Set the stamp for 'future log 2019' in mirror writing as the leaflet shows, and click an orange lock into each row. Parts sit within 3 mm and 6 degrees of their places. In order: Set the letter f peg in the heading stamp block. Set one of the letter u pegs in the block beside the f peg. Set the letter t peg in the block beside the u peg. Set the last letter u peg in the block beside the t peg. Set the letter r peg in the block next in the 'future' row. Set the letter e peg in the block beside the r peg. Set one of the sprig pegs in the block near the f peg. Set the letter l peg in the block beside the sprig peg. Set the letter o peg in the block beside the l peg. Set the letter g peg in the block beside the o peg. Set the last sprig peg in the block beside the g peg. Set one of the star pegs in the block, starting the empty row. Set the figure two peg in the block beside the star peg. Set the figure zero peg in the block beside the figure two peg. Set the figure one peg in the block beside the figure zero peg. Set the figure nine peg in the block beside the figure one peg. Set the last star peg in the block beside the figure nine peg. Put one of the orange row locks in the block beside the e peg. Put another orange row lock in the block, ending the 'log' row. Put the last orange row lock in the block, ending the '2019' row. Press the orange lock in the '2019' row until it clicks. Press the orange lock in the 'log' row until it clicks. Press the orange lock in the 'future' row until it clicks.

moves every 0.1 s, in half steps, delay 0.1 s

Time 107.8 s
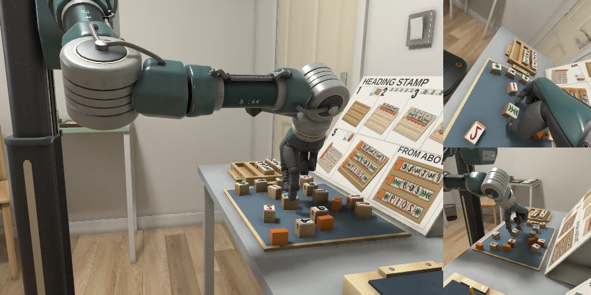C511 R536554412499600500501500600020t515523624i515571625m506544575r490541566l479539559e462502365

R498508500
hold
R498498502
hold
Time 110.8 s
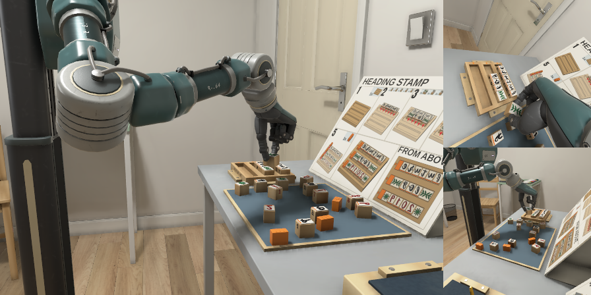C511 R529542454505600508570491571010t515530624i515565625m506545563r490542556l478541551e457514373

R484496609505558493500
R485500603504556491500
R483506593503550493500
R486514574501540494500
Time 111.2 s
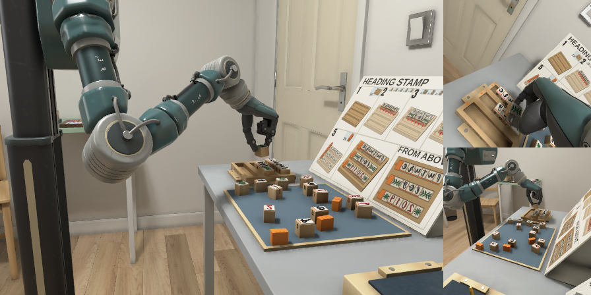C511 R527542475513599508592485537010t515530624i515565625m506545563r490542556l478541551e456533399

R489516557499532496500
R492516540499522496500
R493510526500512498500
R496506511500506498500
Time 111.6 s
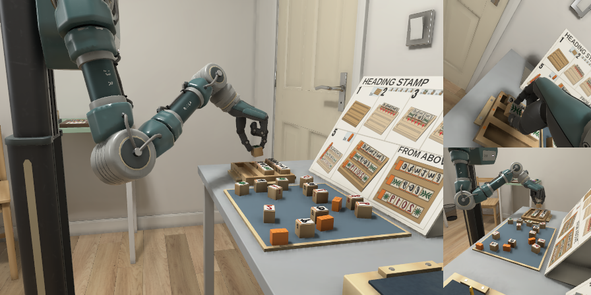C511 R525545484516599506596483521010t515530624i515565625m506545563r490542556l478541551e454538412

hold
hold
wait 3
R498502500
hold
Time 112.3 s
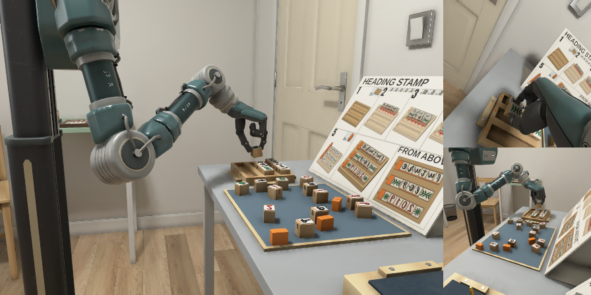C511 R525546485517598506596482520010t515530624i515565625m506545563r490542556l478541551e453538413

hold
hold
R496508503
R496518503502500502500
R498522502
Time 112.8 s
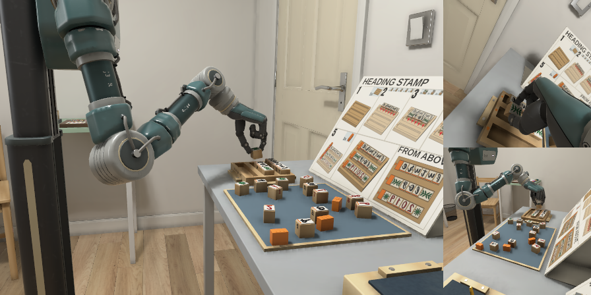C511 R525548485516598507597483519010t515530624i515565625m506545563r490542556l478541551e452538412

R498520502
R496514503
R496510503
R496506501
